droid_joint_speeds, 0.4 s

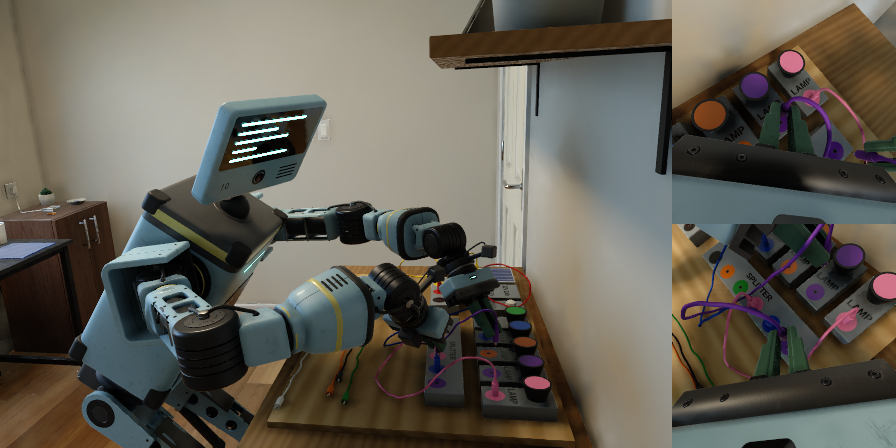R joints 131 57 -91 98 109 -54 -23, 609 -211 135, 34 58 -75, 87 -50 1, 11. L joints 130 -9 -92 41 95 -50 0, 718 -150 136, 44 -51 -74, -76 -65 0, 11. Torso joints 289. Base. Camera 615 -1200 631, -18 95 -25, 98 17 -6

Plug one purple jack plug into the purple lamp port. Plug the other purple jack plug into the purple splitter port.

[0.00, 0.00, 0.00, 0.00, 0.00, 0.00, 0.00, 1.00, 0.00, 0.01, 0.00, 0.01, 0.00, 0.00, 0.00, 1.00, 0.000, 0.000, 0.000, 0.000]
